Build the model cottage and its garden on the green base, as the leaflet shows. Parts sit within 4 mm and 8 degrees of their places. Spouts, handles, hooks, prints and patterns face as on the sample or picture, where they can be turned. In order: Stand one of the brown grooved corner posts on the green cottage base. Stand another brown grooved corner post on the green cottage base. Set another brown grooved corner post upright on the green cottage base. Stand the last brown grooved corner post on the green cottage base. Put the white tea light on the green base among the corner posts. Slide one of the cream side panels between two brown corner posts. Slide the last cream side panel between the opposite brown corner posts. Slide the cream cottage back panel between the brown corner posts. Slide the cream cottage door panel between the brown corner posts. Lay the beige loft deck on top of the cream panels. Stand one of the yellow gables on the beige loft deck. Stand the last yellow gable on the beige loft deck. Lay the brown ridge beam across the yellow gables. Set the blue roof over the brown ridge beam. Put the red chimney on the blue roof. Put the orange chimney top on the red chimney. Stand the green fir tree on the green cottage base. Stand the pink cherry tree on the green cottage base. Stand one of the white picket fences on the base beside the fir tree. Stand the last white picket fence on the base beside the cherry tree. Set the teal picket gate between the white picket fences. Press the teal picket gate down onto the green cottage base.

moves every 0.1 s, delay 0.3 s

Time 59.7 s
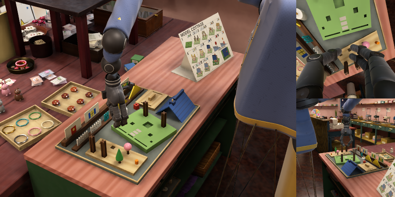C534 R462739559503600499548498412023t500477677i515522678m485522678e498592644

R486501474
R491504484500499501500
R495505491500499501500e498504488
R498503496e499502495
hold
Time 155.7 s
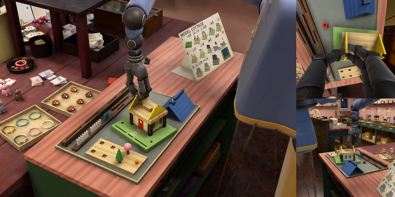C534 R487734600505600495572493431000t500489676i515512677m485511678e519606697

hold
hold
hold
Rt500515493
hold
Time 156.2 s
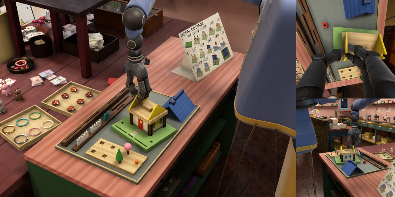C534 R487734600505600495572493431000t500489676i515512677m485511678e519606697

Rt500512495i500490496m500490496
R501500499t500505498i500496498m500496498
Rt500499500i500501500m500501500
Rt500498500i500502500m500502500
R501498499t500497500i500503500m500503500
R501489498t500496500i500504500m500504500
R500479499t500488500i500511500m500511500
R494476502501503499500t500481500i500519500m500518500
R486478505501506498500t500475500i500525500m500524500
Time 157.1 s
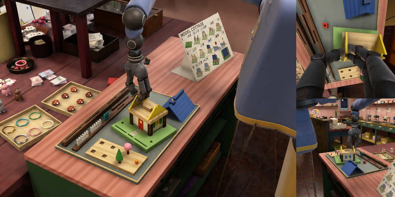C534 R487732600505600495572493431008t500485676i515515677m485515678e519605697

R474488510503513497500t500473500i500527500m500527500
R466499516504520496500t500473500i500528500m500528500e493491487
R466508520505525494500t500473500i500528500m500528500e491487483
R469511523505527494500t500475500i500526500m500528500e492500489
R477514527504528493500t500476500i500525500m500528500e495515498
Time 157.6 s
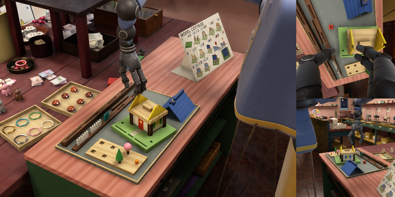C534 R476725606509600497557493418075t500451677i515548678m485547678e519599695

R483515530503528493500t500483500e499522506
R489517532503527493500t500489500i500511499e501523509
R493520532502528492500t500494500i500505500e502513507
R497524531501528492500t500495500e504513509
R499527530500527493500t500498500
